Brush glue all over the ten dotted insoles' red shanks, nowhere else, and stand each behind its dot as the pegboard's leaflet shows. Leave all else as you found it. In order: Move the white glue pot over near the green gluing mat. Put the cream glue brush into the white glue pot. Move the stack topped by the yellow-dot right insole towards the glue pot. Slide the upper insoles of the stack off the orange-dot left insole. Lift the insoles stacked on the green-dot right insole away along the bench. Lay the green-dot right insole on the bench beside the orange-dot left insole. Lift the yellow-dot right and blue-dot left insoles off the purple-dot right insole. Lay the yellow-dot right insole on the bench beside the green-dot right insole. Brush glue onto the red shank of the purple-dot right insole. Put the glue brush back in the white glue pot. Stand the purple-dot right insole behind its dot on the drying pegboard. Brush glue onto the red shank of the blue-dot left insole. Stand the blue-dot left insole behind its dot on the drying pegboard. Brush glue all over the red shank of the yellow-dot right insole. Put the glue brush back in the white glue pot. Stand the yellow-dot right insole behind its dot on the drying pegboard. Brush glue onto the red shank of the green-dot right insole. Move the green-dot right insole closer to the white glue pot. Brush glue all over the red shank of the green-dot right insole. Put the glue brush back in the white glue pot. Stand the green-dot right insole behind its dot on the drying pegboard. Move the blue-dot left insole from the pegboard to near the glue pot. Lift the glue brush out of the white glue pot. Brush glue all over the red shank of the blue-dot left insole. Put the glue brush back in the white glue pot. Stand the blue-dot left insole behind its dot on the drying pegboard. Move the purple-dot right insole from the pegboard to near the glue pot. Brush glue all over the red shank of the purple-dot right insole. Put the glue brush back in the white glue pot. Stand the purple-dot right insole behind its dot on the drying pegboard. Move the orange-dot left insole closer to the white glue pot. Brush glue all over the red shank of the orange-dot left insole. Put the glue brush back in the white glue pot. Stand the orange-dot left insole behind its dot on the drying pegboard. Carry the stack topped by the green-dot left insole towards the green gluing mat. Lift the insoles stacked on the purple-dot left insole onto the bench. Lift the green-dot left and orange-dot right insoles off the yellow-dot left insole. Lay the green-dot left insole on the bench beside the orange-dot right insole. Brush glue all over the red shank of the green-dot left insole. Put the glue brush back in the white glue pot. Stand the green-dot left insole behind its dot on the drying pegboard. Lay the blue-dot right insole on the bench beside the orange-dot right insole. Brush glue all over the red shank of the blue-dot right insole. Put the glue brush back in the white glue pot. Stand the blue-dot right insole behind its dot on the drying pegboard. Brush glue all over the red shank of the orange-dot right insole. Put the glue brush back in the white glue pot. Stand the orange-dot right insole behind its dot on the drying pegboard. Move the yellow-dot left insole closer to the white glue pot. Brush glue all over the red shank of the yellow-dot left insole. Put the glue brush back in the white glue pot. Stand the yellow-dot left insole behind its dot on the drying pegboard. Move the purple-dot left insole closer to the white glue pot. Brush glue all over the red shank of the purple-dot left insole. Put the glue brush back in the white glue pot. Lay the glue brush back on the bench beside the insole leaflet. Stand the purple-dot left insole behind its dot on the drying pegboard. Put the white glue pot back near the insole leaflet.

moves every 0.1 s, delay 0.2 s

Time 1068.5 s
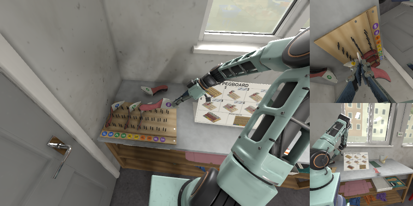C549 R533645370435576498477478405003e585533305 E506549

R511497475482525510500
R511498474482525511500
R512499474481525511500
R513500475481524512500
